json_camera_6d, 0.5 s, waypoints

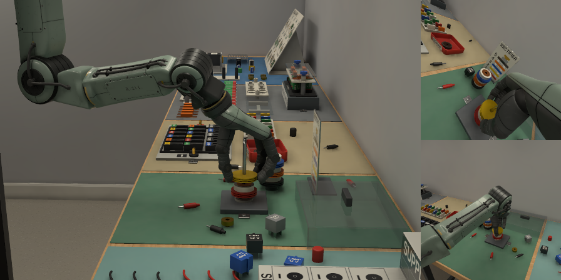R 71 70 1307, -1 96 29, 94 -9 32, 46, tips 19 24 149, 27 89 150, 5 89 150, -16 84 146. Camera 515, 0 -96 -29
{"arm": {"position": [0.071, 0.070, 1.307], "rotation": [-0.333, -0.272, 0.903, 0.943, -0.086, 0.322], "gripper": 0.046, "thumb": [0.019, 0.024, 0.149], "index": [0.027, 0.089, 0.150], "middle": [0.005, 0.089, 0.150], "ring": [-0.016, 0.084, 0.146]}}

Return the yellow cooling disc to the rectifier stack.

{"arm": {"position": [0.071, 0.080, 1.310], "rotation": [-0.334, -0.271, 0.903, 0.943, -0.089, 0.322], "gripper": 0.051, "thumb": [0.019, 0.021, 0.149], "index": [0.027, 0.092, 0.150], "middle": [0.005, 0.092, 0.150], "ring": [-0.016, 0.085, 0.146]}}
